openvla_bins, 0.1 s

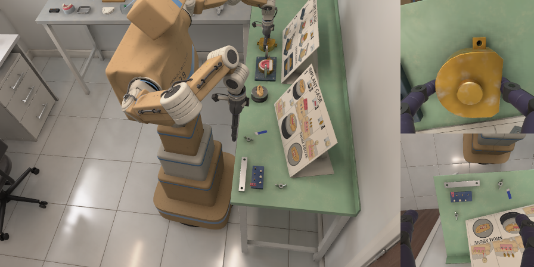R 140 -45 1236, 12 56 82, 25 -82 52, 126, tips 0 -74 146, 0 74 147. L 385 -519 1946, 12 56 82, 30 -81 51, 73, tips 0 46 146, 0 -43 146. Base. Camera 1384, -12 -56 -82

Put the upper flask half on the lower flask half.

128 128 128 128 128 128 255 128 128 128 128 128 128 127 123 120 128 128 128 118 128 128 128 128 128 128 128 128 128
